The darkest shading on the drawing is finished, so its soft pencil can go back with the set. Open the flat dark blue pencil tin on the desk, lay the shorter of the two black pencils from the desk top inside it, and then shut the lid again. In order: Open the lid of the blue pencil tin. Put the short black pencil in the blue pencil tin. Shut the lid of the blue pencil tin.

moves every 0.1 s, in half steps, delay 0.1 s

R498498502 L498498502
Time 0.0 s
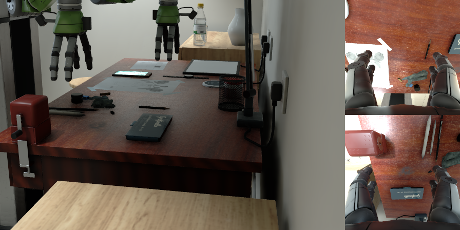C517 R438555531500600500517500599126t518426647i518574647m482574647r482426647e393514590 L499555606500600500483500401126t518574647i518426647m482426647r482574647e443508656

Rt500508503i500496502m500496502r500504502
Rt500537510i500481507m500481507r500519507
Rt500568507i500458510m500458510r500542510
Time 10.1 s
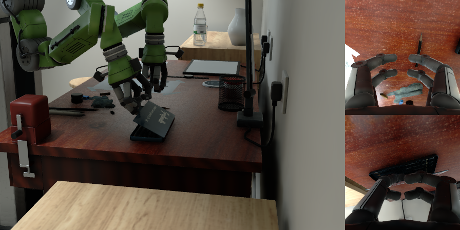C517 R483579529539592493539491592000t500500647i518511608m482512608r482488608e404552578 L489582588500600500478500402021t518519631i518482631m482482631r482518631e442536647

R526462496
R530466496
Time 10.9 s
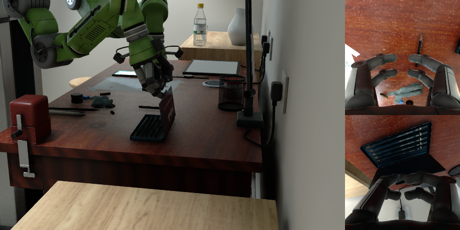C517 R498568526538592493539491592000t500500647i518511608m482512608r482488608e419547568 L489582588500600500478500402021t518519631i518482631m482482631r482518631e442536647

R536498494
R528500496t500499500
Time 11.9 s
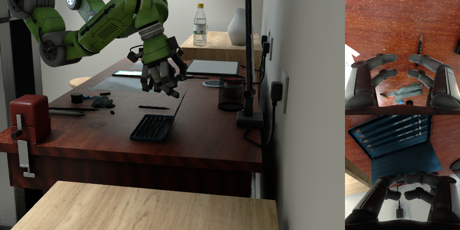C517 R503566525539592493539491592000t500500647i518511608m482512608r482488608e423546566 L489582588500600500478500402021t518519631i518482631m482482631r482518631e442536647

R449464447484460507500 L498498500
R461474422481448509500 L495500482
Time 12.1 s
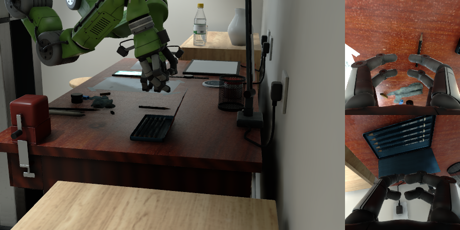C517 R496561520538592493525497597000t500500647i518511608m482512608r482488608e421544565 L489582589500600500478500402021t518519631i518482631m482482631r482518631e442536647

R473484414479444509500 L492502460
R479490411479442509500 L487508451
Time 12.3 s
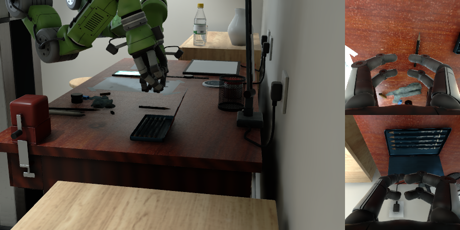C517 R493560511536593494505504600000t500500647i518511608m482512608r482488608e423541560 L488583585500600500478500402021t518519631i518482631m482482631r482518631e442535644

R481490413479442509500 L487514453
R481488413477442509500 L490520473
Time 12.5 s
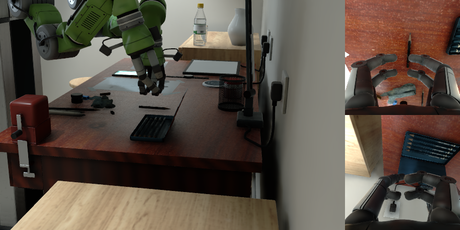C517 R491559501534594495483511598000t500500647i518511608m482512608r482488608e424538554 L487584579500600501478501402021t518519631i518482631m482482631r482518631e443535641

R481488415478444507500 L496520492
R481490427480450507500 L498514504
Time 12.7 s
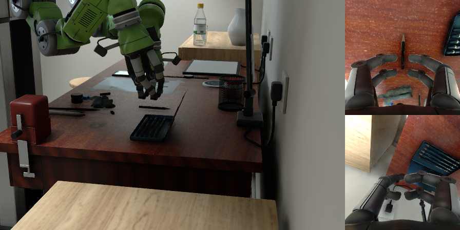C517 R490559492533594495463518591000t500500647i518511608m482512608r482488608e426534548 L486587578500600500478500402021t518519631i518482631m482482631r482518631e443535640

R484490439482458507500
R489492455488468505500
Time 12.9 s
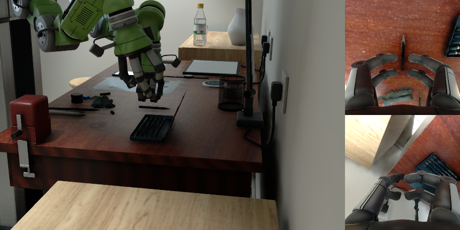C517 R488558485531595495448521583000t500500647i518511608m482512608r482488608e427531544 L487588578500600500478500402021t518519631i518482631m482482631r482518631e443535641

R492494468492478502500
R495496484
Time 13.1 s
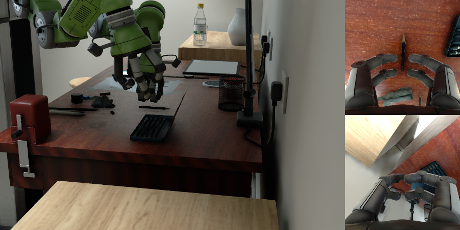C517 R487558481530595495440523577000t500500647i518511608m482512608r482488608e428529541 L487588578500600500478500402021t518519631i518482631m482482631r482518631e443535641

L498498502
R498498504
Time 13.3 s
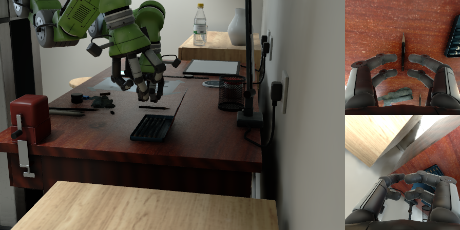C517 R487557480530595495440523576000t500500647i518511608m482512608r482488608e428529541 L487587578500600500478500402021t518519631i518482631m482482631r482518631e443535641

hold
hold
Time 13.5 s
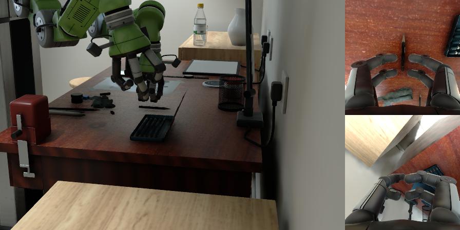C517 R487557480530595495440524576000t500500647i518511608m482512608r482488608e428529541 L487587578500600500478500402021t518519631i518482631m482482631r482518631e443535641

hold
L498498502
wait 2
L498512502
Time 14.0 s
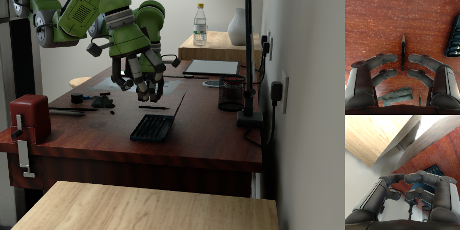C517 R487557480530595495440523576000t500500647i518511608m482512608r482488608e428529541 L486587578500600500478500402021t518519631i518482631m482482631r482518631e443535641

L498526500
L498528500
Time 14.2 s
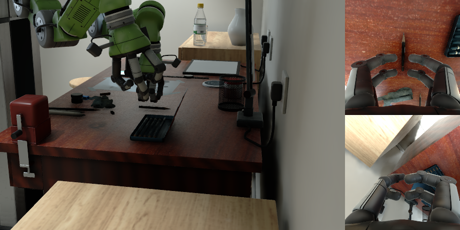C517 R487557480530595495440524576000t500500647i518511608m482512608r482488608e428529541 L486589578500600500478500402021t518519631i518482631m482482631r482518631e443536641

L500520500
L500512502
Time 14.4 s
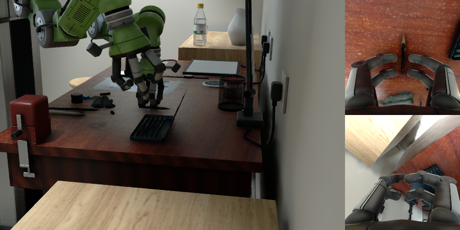C517 R487557480530595495440524576000t500500647i518511608m482512608r482488608e428529541 L486592578500600500478500402021t518519631i518482631m482482631r482518631e443537641

L498508502
L498504502
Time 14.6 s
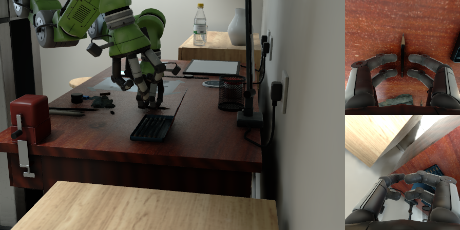C517 R487557480530595495440523576000t500500647i518511608m482512608r482488608e428529541 L487594578500600500478500402021t518519631i518482631m482482631r482518631e442537641

hold
hold
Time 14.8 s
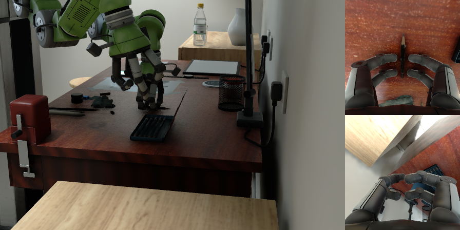C517 R487557480530595495440524576000t500500647i518511608m482512608r482488608e428529541 L486594578500600500478500402021t518518631i518482631m482482631r482518631e442537641

Lt500494500i500505500m500505500r500495500
hold
Li500505500m500505500r500495500
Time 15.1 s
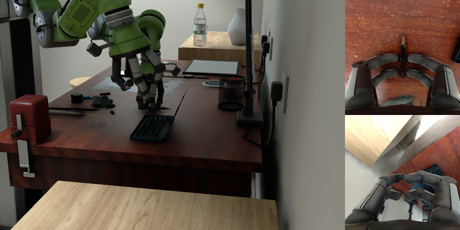C517 R487557480530595495440523576000t500500647i518511608m482512608r482488608e428529541 L486594578500600500478500402013t518514631i518485631m482485631r482515631e442537641

Lt500497500i500505500m500505500r500495500
Lt500497500i500505500m500505500r500495500
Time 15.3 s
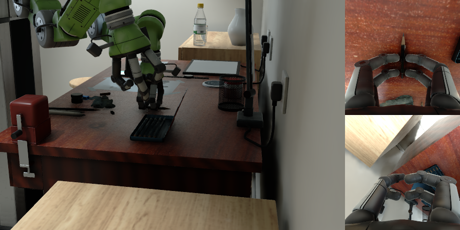C517 R487557480530595495440524576000t500500647i518511608m482512608r482488608e428529541 L486594578500600500478500402009t518512631i518488631m482488630r482512631e442537641

Lt500497500i500505500m500505500r500495500
Lt500497500i500505500m500505500r500495500
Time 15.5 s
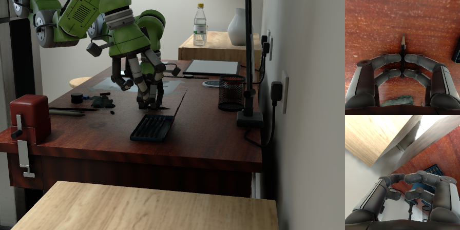C517 R487557480530595495440524576000t500500647i518511608m482512608r482488608e428529541 L486594578500600500478500402004t518510631i518490631m482490631r482510631e442537641

Lt500501500i500501500m500501500r500499500
Lt500499498i500503497m500504497r500496497
Lt500498497i500505496m500505496r500495496
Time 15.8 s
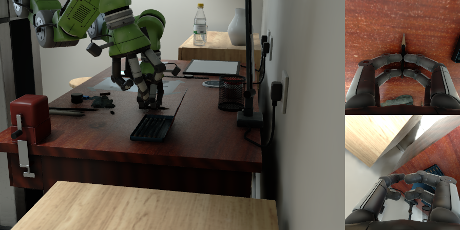C517 R487557480530595495440524576000t500500647i518511608m482512608r482488608e428529541 L486594578500600500478500402003t518511631i518491631m482491631r482510631e442537641

Lt500497498i500504497m500505497
Li500503499m500504498
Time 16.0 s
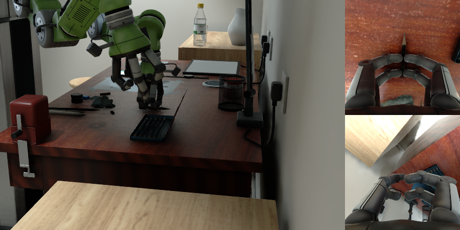C517 R487557480530595495440523576000t500500647i518511608m482512608r482488608e428529541 L486594578500600500478500402002t518510629i518492630m482491630r482509630e442537641

Lt500498500
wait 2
L498496502
L498488502
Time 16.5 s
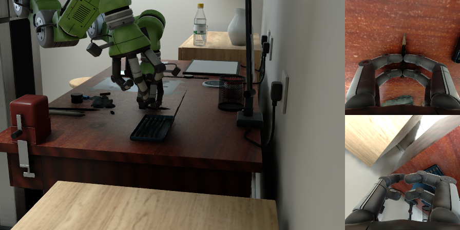C517 R487557480530595495440524576000t500500647i518511608m482512608r482488608e428529541 L486594578500600500478500402002t518509630i518492630m482491630r482509630e442537641

L500474500500498500500
L500462496498494498500t500499499
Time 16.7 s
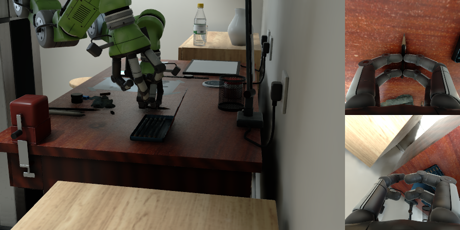C517 R487557480530595495440523576000t500500647i518511608m482512608r482488608e428529541 L486592578500600500478500402002t518509630i518492630m482491630r482509630e442537641

L501452484498480494500i500504498
L500446470496466492500
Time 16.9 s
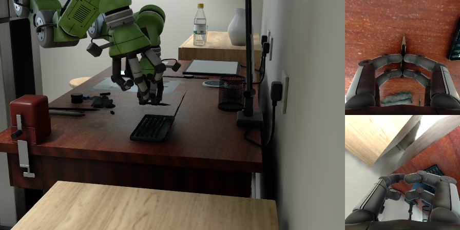C517 R487557480530595495440523576000t500500647i518511608m482512608r482488608e428529541 L487588577501600499482499402002t518509630i518492630m482491630r482509630e442535640

L501454456493454490500
L501466450491446489500i500503498
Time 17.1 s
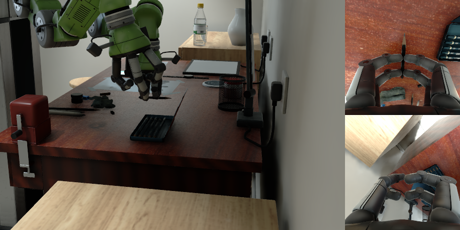C517 R487557480530595495440524576000t500500647i518511608m482512608r482488608e428529541 L487584574504600498492498400002t518510630i518492630m482491630r482509630e443534639

L501478450489442489500
L501484450487442489500
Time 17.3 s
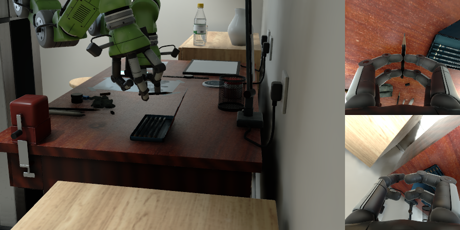C517 R487557480530595495440523576000t500500647i518511608m482512608r482488608e428529541 L487580567509599496517495402002t518510630i518492630m482491630r482509630e442532634

L501488450485444491500
L501488450483444491500
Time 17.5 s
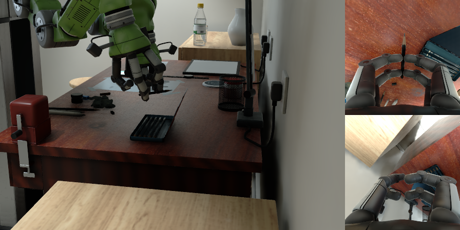C517 R487557480530595495440524576000t500500647i518511608m482512608r482488608e428529541 L488579561514599494537489408002t518510630i518492630m482491630r482509630e442531631

L501490448481444491500
L503494448479444489500
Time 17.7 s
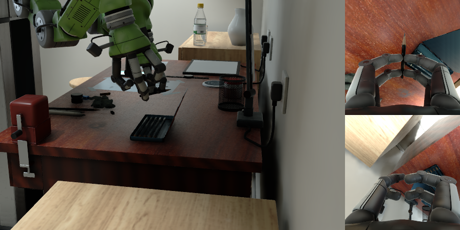C517 R487557480530595495440524576000t500500647i518511608m482512608r482488608e428529541 L488578556519598492554483418002t518510630i518492630m482491630r482509630e442530628

L503496450479444491500
L505500450478444493500
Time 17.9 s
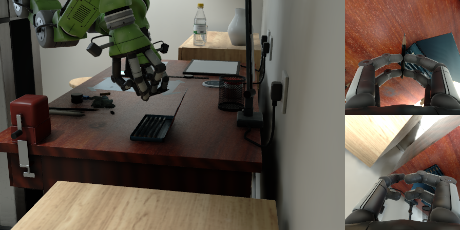C517 R487557480530595495440524576000t500500647i518511608m482512608r482488608e428529541 L489577550524596490569475432002t518510630i518492630m482491630r482509630e441528625

L505504450476444493500
L507510449476446493500
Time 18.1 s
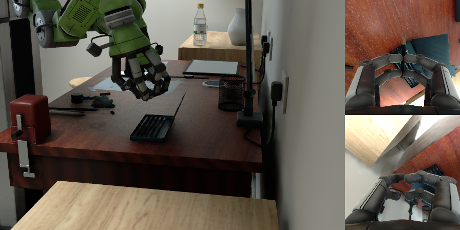C517 R487557480530595495440524576000t500500647i518511608m482512608r482488608e428529541 L490578544529595488581469450002t518510630i518492630m482491630r482509630e441526621

L507510455478454493500
L506510464480462495500
